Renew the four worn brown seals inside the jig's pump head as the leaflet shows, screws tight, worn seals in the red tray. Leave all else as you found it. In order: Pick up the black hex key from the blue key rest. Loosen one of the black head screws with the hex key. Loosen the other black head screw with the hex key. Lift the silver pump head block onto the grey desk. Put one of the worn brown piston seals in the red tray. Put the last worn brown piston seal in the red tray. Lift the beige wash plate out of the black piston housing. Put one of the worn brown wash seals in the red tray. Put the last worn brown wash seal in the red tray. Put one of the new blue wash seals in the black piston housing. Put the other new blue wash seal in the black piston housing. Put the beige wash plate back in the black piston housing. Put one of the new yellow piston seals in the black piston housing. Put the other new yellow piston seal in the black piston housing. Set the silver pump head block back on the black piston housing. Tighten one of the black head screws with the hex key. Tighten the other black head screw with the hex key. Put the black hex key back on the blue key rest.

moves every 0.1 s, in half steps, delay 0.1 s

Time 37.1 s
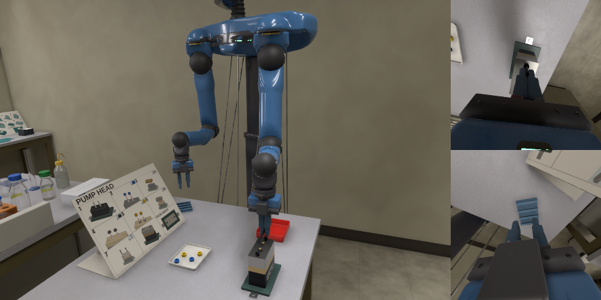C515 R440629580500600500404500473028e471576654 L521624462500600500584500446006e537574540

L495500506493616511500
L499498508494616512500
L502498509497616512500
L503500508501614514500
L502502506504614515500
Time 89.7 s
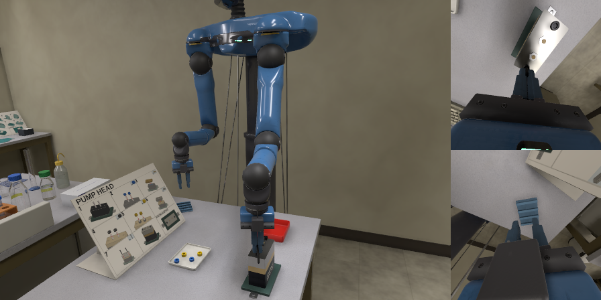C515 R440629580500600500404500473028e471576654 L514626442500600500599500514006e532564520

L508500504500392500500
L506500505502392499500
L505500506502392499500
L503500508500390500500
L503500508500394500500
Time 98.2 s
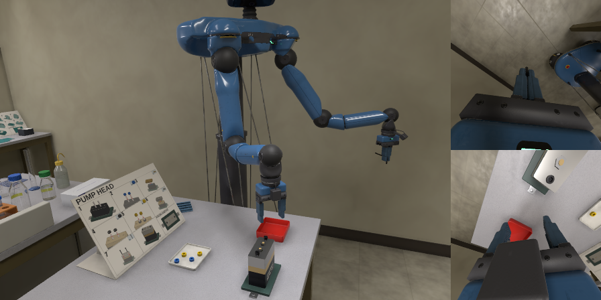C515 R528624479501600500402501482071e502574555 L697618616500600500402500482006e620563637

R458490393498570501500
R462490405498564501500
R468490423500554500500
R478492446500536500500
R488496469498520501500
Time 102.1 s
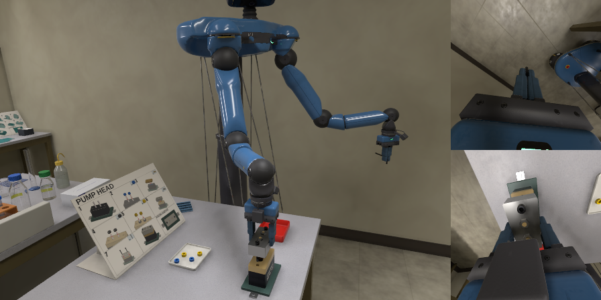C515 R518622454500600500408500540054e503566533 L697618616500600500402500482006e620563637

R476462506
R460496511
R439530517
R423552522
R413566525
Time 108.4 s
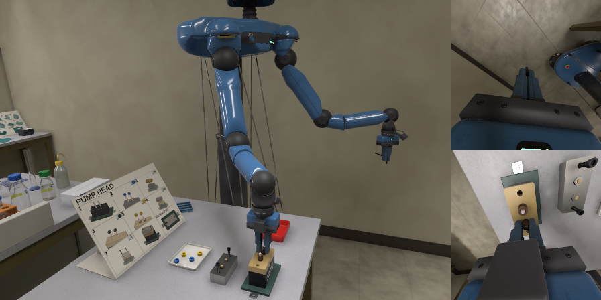C515 R520637458500600500408500540017e504567536 L697618616500600500402500482006e620563637

R501454504
R504446512502498499500
R510462533502492499500
R517490555500486500500
R526514579500478500500
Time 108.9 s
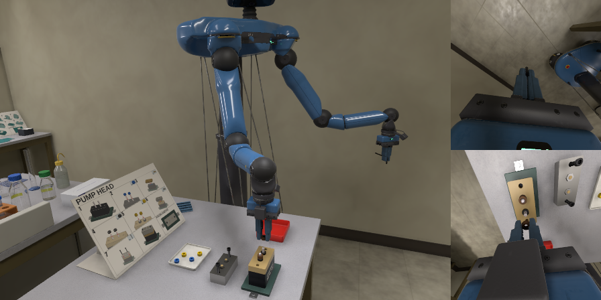C515 R521627461500600500407500538017e503569539 L697618616500600500402500482006e620563637

R532528597500472500500
R535536607500470500500
R537538610502470499500
R537538610502470499500
R536536609500472500500
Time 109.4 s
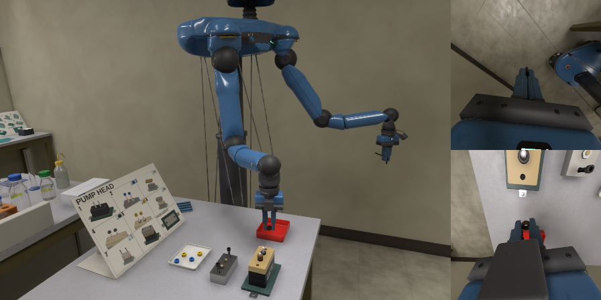C515 R530635491500600500401500510017e499577567 L697618616500600500402500482006e620563637

R532532597500474500500
R527528583502478499500
R520520558502484499500
R511512534502490499500
R505506514
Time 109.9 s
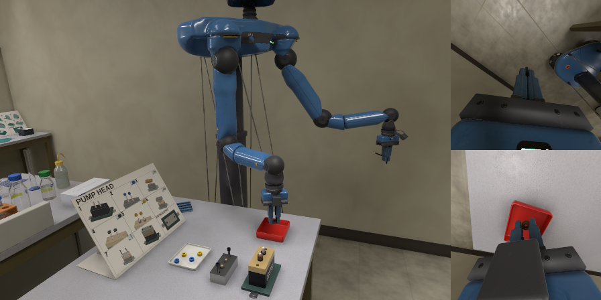C515 R537642513500600500401500490017e493577580 L697618616500600500402500482006e620563637

hold
R500500500
hold
R498500501
R497510500
R496524498
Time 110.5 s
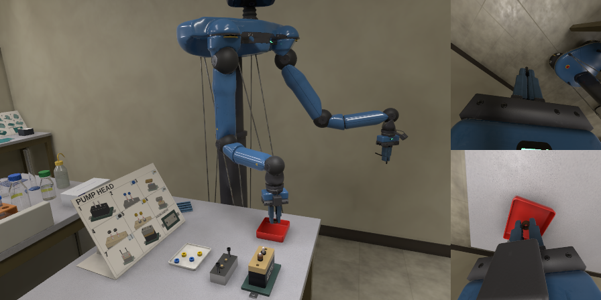C515 R538643514500600500401500489017e493577580 L697618616500600500402500482006e620563637

R497536500
R500544500
R502546499
R500542500
R498530501
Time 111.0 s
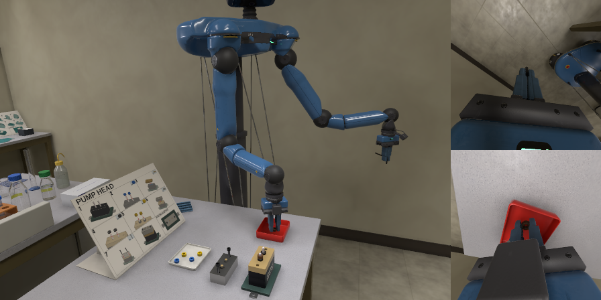C515 R537654513500600500401500489017e494577578 L697618616500600500402500482006e620563637

R500516500498500501510
R500506500498500501506
R500502500
hold
hold
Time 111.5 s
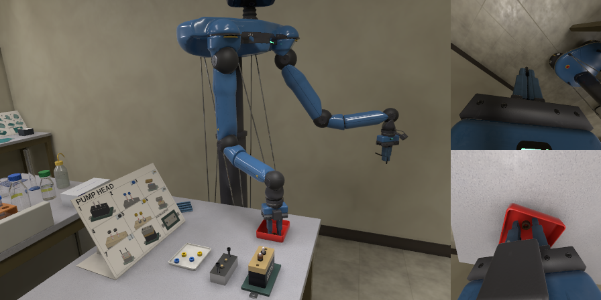C515 R537658514500600500401500489027e494577578 L697618616500600500402500482006e620563637

hold
hold
hold
R500486500
R500470500
R499450498
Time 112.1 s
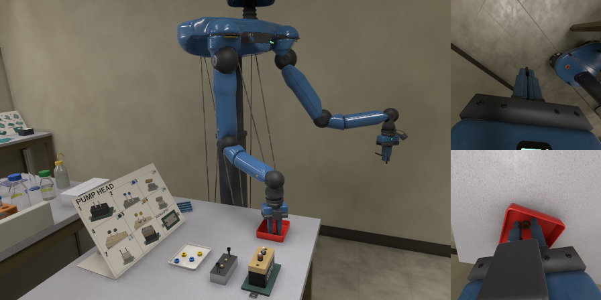C515 R537656513500600499401500489023e494577578 L697618616500600500402500482006e620563637

R498436497
R497428492502502499500
R493430485502504499500
R491434472500506500500
R488440461500510500506
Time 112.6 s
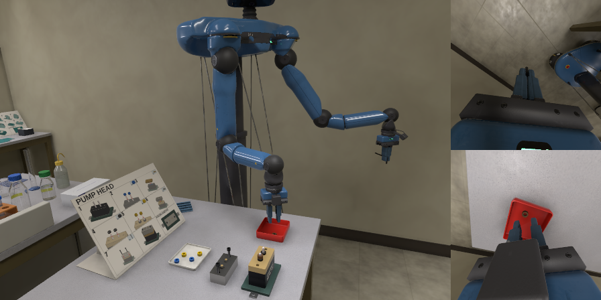C515 R536638511500600500400500491023e494577578 L697618616500600500402500482006e620563637

R484452449501514502500
R478464439501516502500
R471476421500520500500
R468486406500524500500
R462494393498528501500
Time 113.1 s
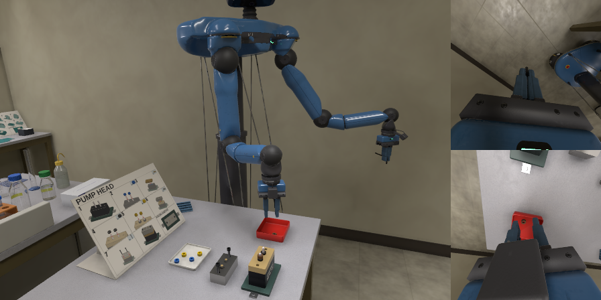C515 R530627493500600500400500507029e500576564 L697618616500600500402500482006e620563637

R460498384498530501500
R459500382500530500500
R460500384500530500500
R463506397498524501500
R468512413498518501500
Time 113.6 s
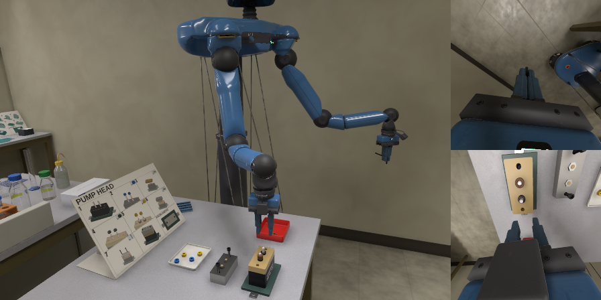C515 R520627462500600501406500534029e503568537 L697618616500600500402500482006e620563637

R479514440498510501500
R489514466498504501500
hold
R500502497
hold
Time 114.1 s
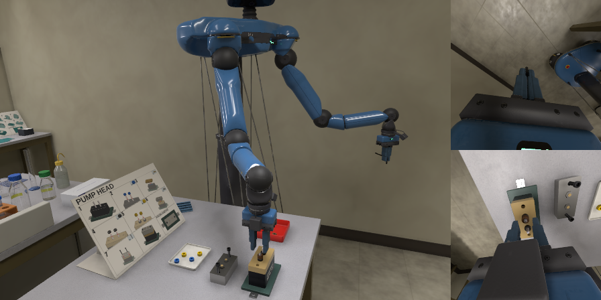C515 R516630450499600500408499540029e503563528 L697618616500600500402500482006e620563637

hold
R500508500
R500518500
R500524500499500498500
R500526500
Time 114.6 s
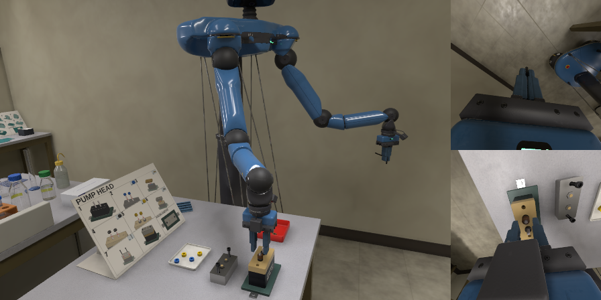C515 R516633450500600500408500540029e503563528 L697618616500600500402500482006e620563637

R500522500
R500512500
R501506502
hold
hold
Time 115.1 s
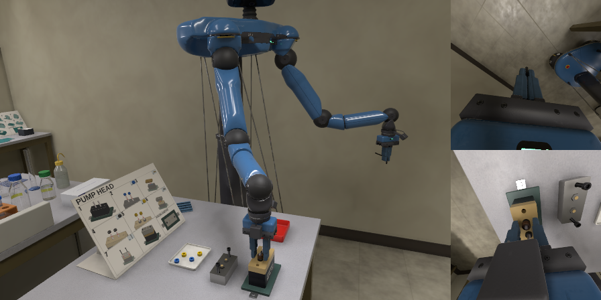C515 R516637450500600500408500540029e503563528 L697618616500600500402500482006e620563637

R498498501500500500484
hold
R500500500
hold
hold
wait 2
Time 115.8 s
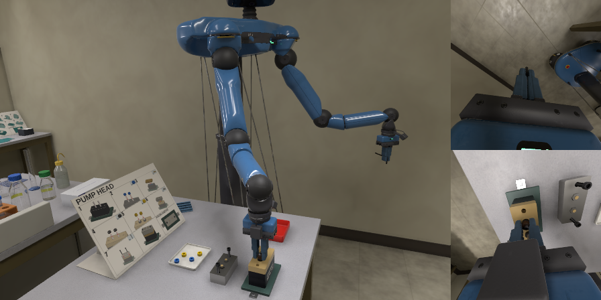C515 R516637450500600500408500540017e503563528 L697618616500600500402500482006e620563637

R500500500500500500495
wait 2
R500488500
R500472500
R501454504
R503446510500498500500
R509460528500494500500
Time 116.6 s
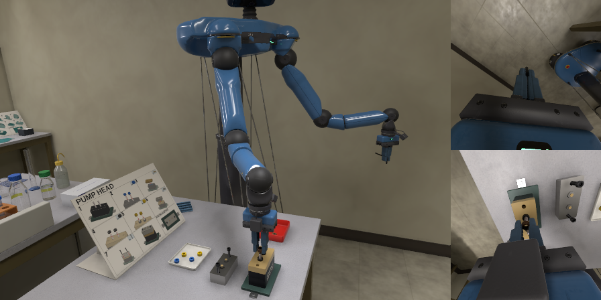C515 R517629451500600499408500540017e503564530 L697618616500600500402500482006e620563637

R516482551500490500500
R526506573500486500500
R534522593502482499500
R538530605503480500500
R539532606500480500500
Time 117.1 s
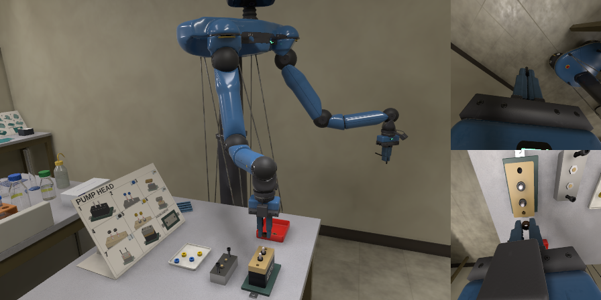C515 R524630472500600500403500526017e503573549 L697618616500600500402500482006e620563637

R538532607500478500500
R538532607502478499500
R539532609502480499500
R539530609500480500500
R539530606500478500500
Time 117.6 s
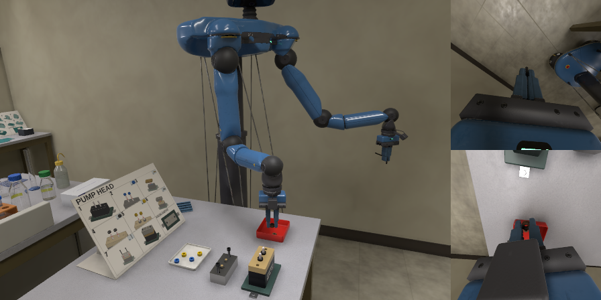C515 R534639502499600499400499506017e497577573 L697618616500600500402500482006e620563637

R538530605502480499500
R534528593502482499500
R527524578502484499500
R519516554502490499500
R512510531502494499500
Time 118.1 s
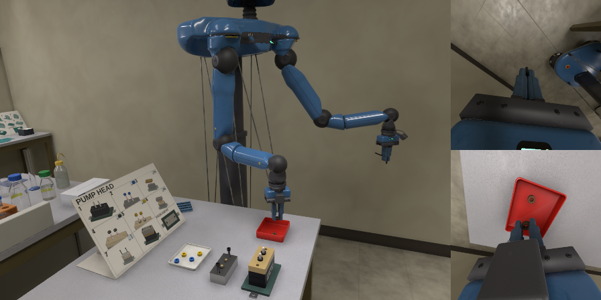C515 R542646526500600500400500490017e488576584 L697618616500600500402500482006e620563637

R505504514
hold
hold
R502514499
R500530500
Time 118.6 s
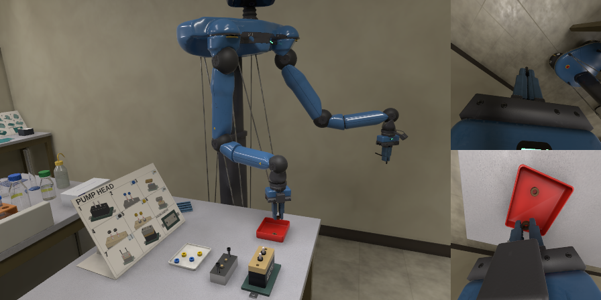C515 R543648527500600500401500489017e488576584 L697618616500600500402500482006e620563637

R500540500
R502544499
R502536499
R500522500499500498510
R498510501499500498506
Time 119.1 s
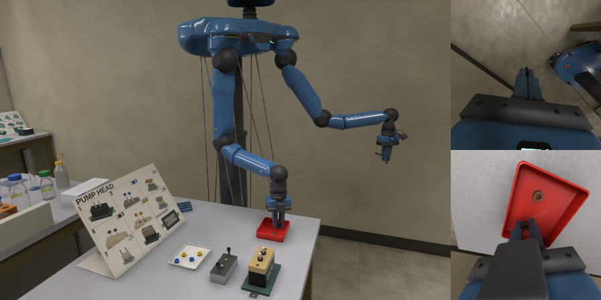C515 R543657527500600500401500489017e489577582 L697618616500600500402500482006e620563637

R498502501500500500500
hold
hold
R500500500
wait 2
R500488500
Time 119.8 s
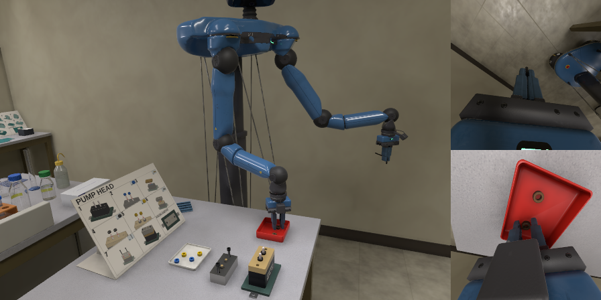C515 R543658527500600500401500489023e489577582 L697618616500600500402500482006e620563637

R500474500
R499456498
R498444494500502500540
R491444479500504500540
R485454461500508500540
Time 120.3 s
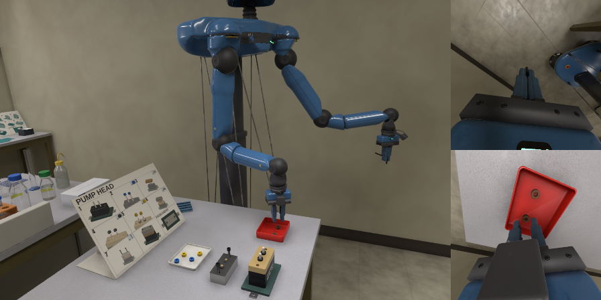C515 R543647526500600500400500490023e488576583 L697618616500600500402500482006e620563637

R477466434500514500540
R470476412500518500531
R464480401501520502500
R462480395500522503500
R462478393498522501500
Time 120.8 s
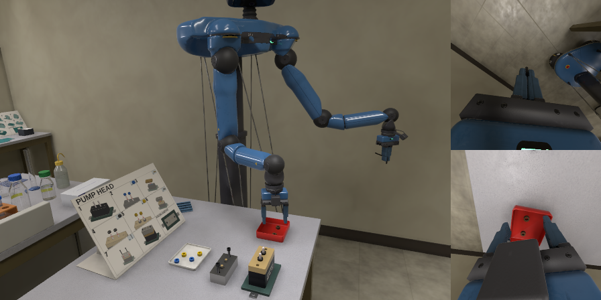C515 R534639502500600500400500507070e497577572 L697618616500600500402500482006e620563637

R461478394498522501500
R462478395498522501500
R462478395500522500500
R462476395500522500500
R463478397498520501500
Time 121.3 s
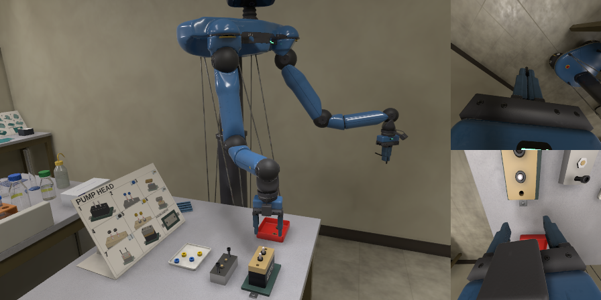C515 R524633472501600500404500528070e503573549 L697618616500600500402500482006e620563637

R469480411498518501500
R474482427498514501500
R481488449498510501500
R488492471500508500500
R496496488
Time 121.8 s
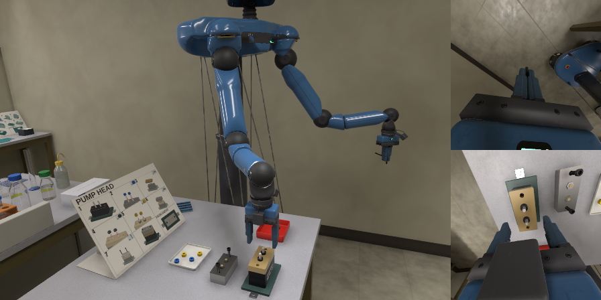C515 R518629454500600500408500540070e503566533 L697618616500600500402500482006e620563637

R499498496
hold
hold
R501512502
R501524502
R498536501
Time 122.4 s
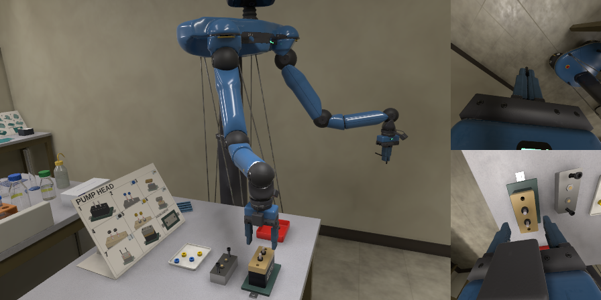C515 R518631454500600500409500540070e504565532 L697618616500600500402500482006e620563637

R500542500
R500544500
R500542500
R500530500
R500516500
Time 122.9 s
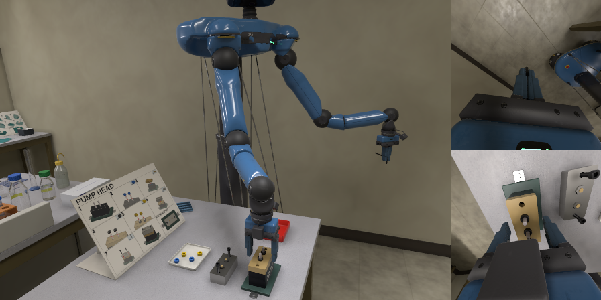C515 R518642454500600500409500540070e504564530 L697618616500600500402500482006e620563637

R500506500
hold
hold
R498500501498500501469
hold
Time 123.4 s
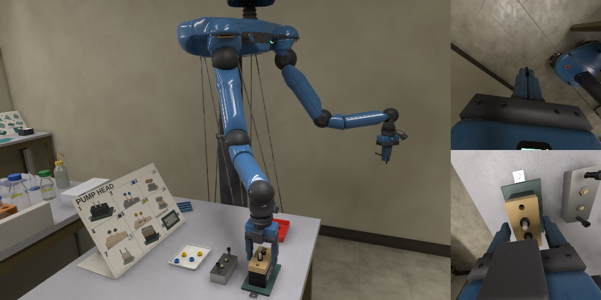C515 R518643454500600500409500540070e504564530 L697618616500600500402500482006e620563637

hold
hold
hold
hold
hold
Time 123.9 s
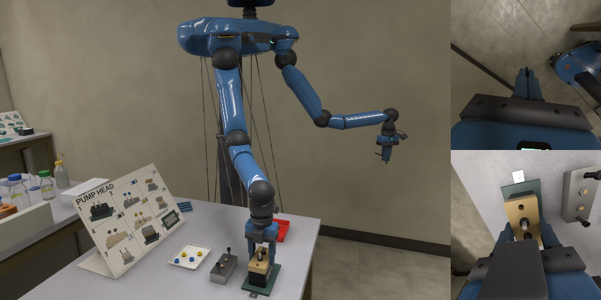C515 R518644454499600499409500540054e504564530 L697618616500600500402500482006e620563637

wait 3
R500492500
R500482500
R500466500
R500452500
R500438500
R498432504
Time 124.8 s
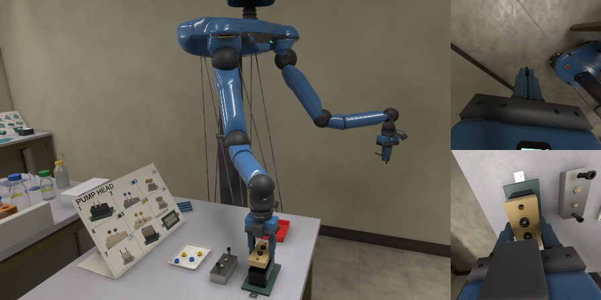C515 R518635454499600499409500540054e504566533 L697618616500600500402500482006e620563637

R494434515
R491444527502500499500
R485460542
R479478557
R476490567
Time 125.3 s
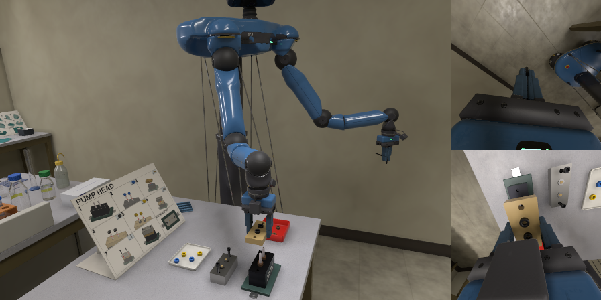C515 R515621461500600500408500540054e501570542 L697618616500600500402500482006e620563637

R475496572
R475502572
R476506570
R477516566
R480528559
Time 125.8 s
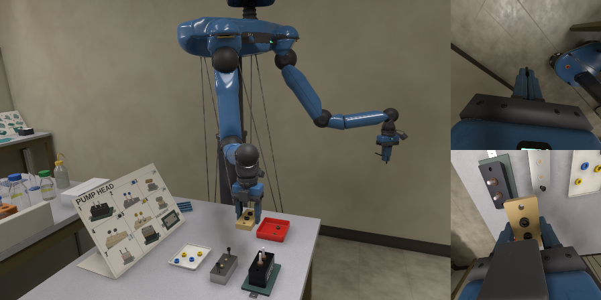C515 R508621480500600500408500540054e497576561 L697618616500600500402500482006e620563637

R483536546
R487538533
R492542522
R494542515
R496542511
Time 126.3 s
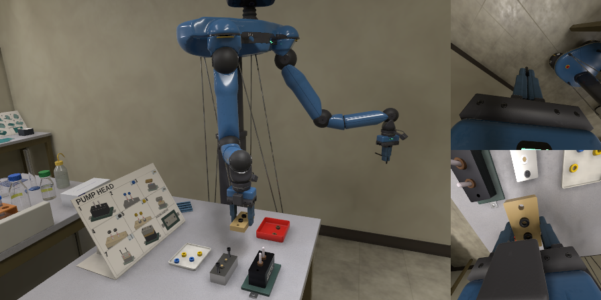C515 R505632490500600500408500540054e496577570 L697618616500600500402500482006e620563637

R497542510
R499542508
R498542507
R496542505
R496542505
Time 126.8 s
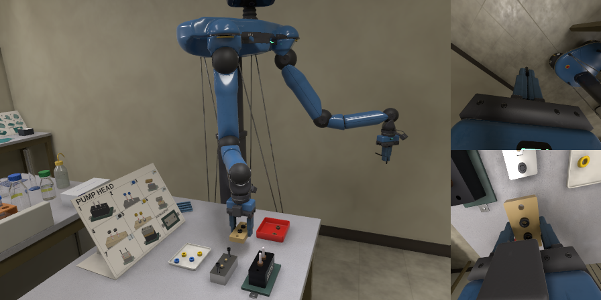C515 R504644493500600500409500540054e496577572 L697618616500600500402500482006e620563637

R498542504
R500540503
R501538502
R500534500
R500522500
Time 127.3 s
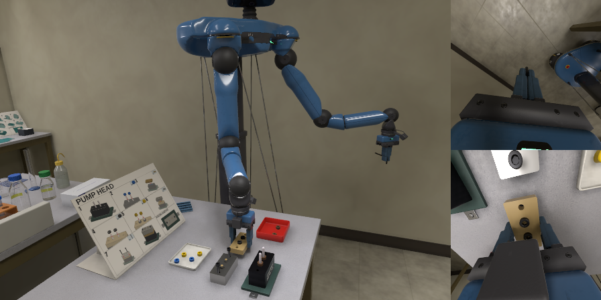C515 R503655494500600500409500540054e496577571 L697618616500600500402500482006e620563637

R500514500500500500517
hold
hold
hold
hold
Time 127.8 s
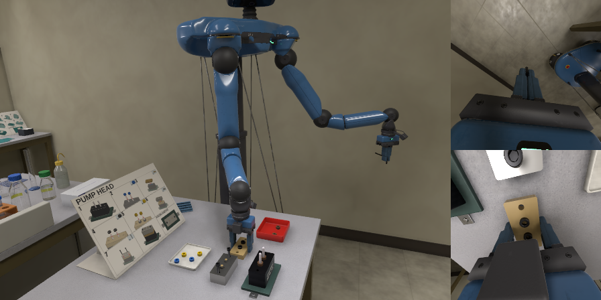C515 R504658493500600500409500540069e496577570 L697618616500600500402500482006e620563637

hold
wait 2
R500488500
R500470500
R500450500
R500434500
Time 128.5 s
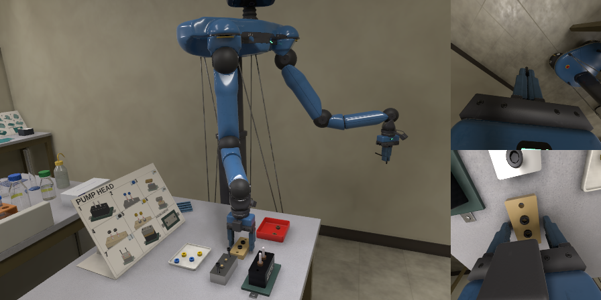C515 R504654494500600500409500540071e496577572 L697618616500600500402500482006e620563637

R502426493
R504428489
R510432480
R514436469500500500460
R517446454500500500460
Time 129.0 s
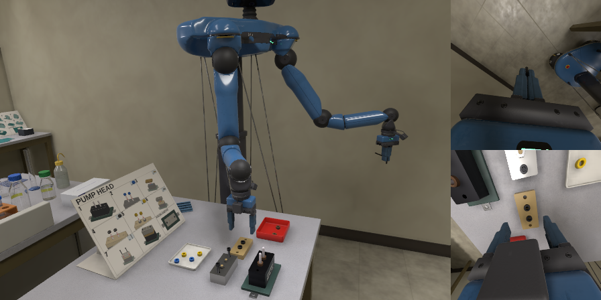C515 R505635490500600500408500540071e496577569 L697618616500600500402500482006e620563637

R525458440500500500460
R536476419500500500461
R544492400
R542506401
R536512416
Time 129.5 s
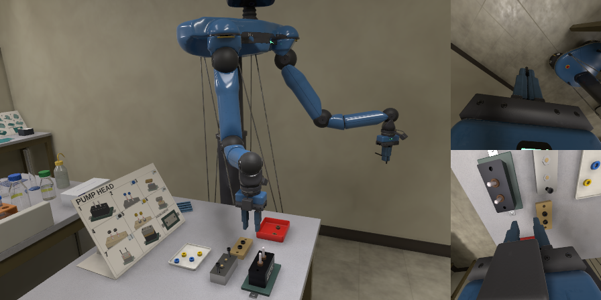C515 R515627469500600500408500540031e501572545 L697618616500600500402500482006e620563637

R526514442
R514514466
R505508486
hold
hold
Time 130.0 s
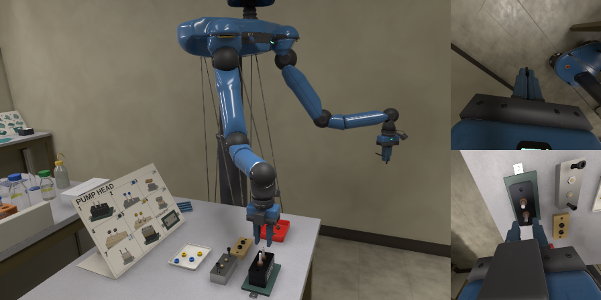C515 R520630458500600500409500540028e504567536 L697618616500600500402500482006e620563637

hold
hold
hold
R500510500
R500522500
R498532501
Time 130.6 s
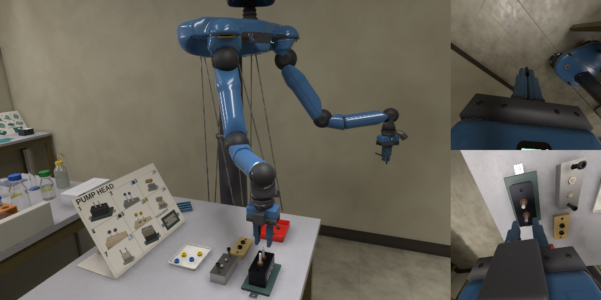C515 R520632458500600500409500540028e504567536 L697618616500600500402500482006e620563637

R500540500
R500542500
R500538500
R498526501
R500514500
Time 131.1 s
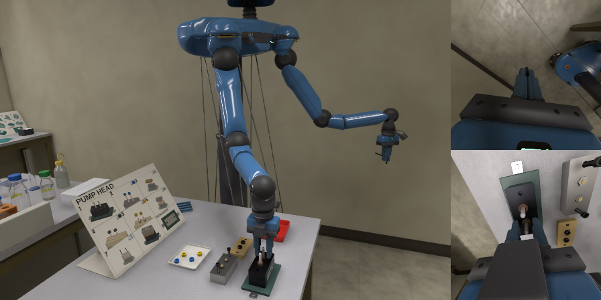C515 R520643458500600500409500540028e504567535 L697618616500600500402500482006e620563637

R500506500
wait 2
R500498500500500500484
hold
R500500500
hold
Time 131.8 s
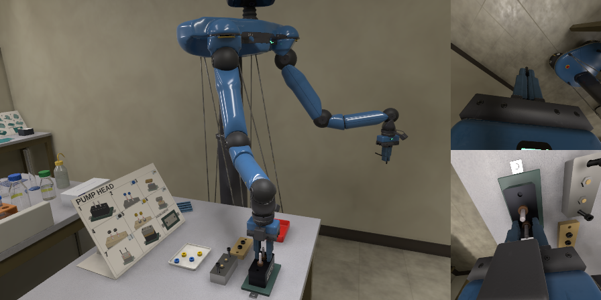C515 R520644458500600500409500540028e504566534 L697618616500600500402500482006e620563637

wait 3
R500500500500500500495
hold
hold
R500488500
R500474500
